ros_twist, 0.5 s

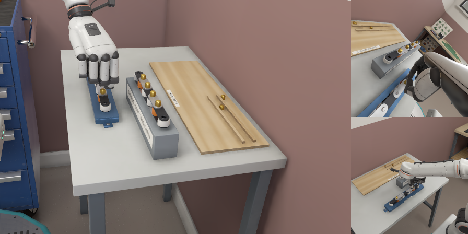R 479 19 917, 0 0 -100, 33 -94 0, 0, tips 25 59 153, 27 75 155, 9 62 101, -14 57 90, -30 56 81. Base. Camera 373 -928 1392, 28 81 -51, 96 -28 8

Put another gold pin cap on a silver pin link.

twist: {linear: {x: 0.127, y: -0.026, z: 0.116}, angular: {x: 0.02, y: -0.08, z: -0.13}}
gripper: {position: 0.011}
thumb: {thumb_x: -0.003, thumb_y: -0.034, thumb_z: 0.008}
index: {index_x: -0.007, index_y: 0.036, index_z: 0.005}
middle: {middle_x: 0.000, middle_y: 0.000, middle_z: 0.008}
ring: {ring_x: 0.000, ring_y: 0.000, ring_z: 0.007}
little: {little_x: -0.002, little_y: 0.001, little_z: 0.009}
cmd_vel: {linear: {x: 0.000, y: 0.000}, angular: {z: 0.000}}
